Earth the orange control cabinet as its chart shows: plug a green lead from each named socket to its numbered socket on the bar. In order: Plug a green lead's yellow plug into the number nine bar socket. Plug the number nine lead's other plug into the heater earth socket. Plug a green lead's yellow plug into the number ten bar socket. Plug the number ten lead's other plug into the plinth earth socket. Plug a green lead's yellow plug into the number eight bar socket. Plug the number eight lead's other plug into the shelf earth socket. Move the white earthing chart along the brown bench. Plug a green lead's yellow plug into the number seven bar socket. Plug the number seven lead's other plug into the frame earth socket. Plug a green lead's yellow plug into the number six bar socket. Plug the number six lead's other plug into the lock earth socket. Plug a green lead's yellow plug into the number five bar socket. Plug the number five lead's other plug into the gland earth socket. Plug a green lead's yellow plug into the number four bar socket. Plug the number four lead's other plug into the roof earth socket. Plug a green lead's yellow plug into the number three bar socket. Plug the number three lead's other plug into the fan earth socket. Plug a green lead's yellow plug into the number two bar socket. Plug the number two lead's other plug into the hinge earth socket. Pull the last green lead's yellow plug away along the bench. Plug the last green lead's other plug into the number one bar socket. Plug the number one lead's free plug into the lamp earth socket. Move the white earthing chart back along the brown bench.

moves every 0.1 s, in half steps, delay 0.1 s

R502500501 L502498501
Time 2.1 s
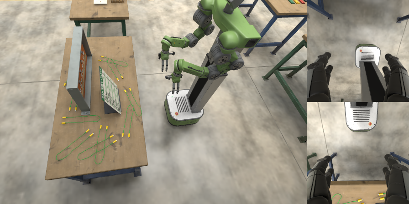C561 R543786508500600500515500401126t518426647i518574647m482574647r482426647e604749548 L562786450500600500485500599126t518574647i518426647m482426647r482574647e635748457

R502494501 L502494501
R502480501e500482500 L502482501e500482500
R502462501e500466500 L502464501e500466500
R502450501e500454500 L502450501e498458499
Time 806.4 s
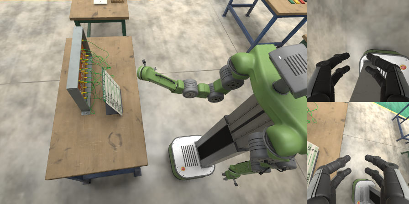C561 R512733436514577562593468519034t518475646i518525646m482525647r482475646e574714393 L693879281528596492404527488040t518528647i518472647m482472647r482528647e672742286

hold
hold
hold
hold
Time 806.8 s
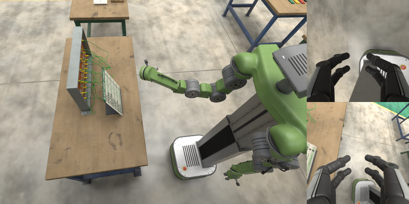C561 R511734435515577562593467519034t518475646i518525646m482525647r482475646e574714393 L693879281529595492405528488040t518528647i518472647m482472647r482528647e672742287

hold
hold
hold
hold
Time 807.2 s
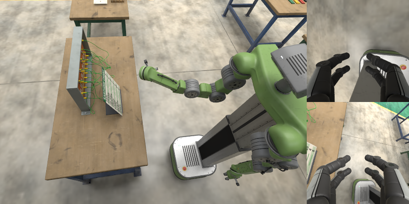C561 R513734436514577562593468519034t518475646i518525646m482525647r482475646e574714393 L694879281528596492405527488040t518528647i518472647m482472647r482528647e672742287

hold
hold
hold
hold
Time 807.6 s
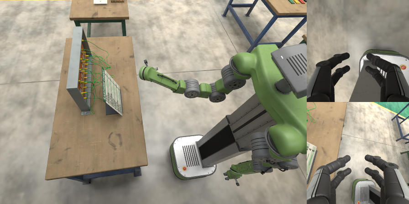C561 R512734436515577562593467519034t518475646i518525646m482525647r482475646e574714393 L693879281528596492405527488040t518528647i518472647m482472647r482528647e672742287

hold
hold
hold
hold
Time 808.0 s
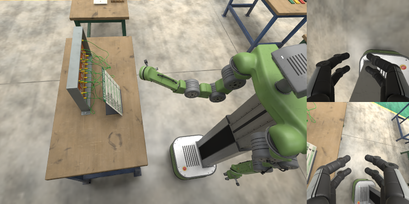C561 R512734436515577562593467519034t518475646i518525646m482525647r482475646e574714393 L693879281528596492405527488040t518528647i518472647m482472647r482528647e672742287

hold
hold
hold
hold
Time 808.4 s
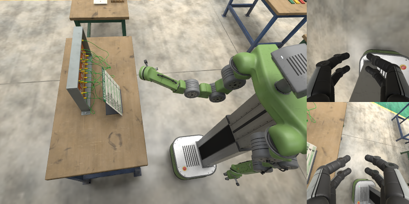C561 R512734436515577562593467519034t518475646i518525646m482525647r482475646e574714393 L693879281528596492405527488040t518528647i518472647m482472647r482528647e672742287

hold
hold
hold
hold
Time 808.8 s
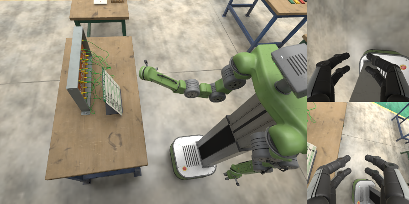C561 R512734436515577562593467519034t518475646i518525646m482525647r482475646e574714393 L693879281528596492405527488040t518528647i518472647m482472647r482528647e672742287

done
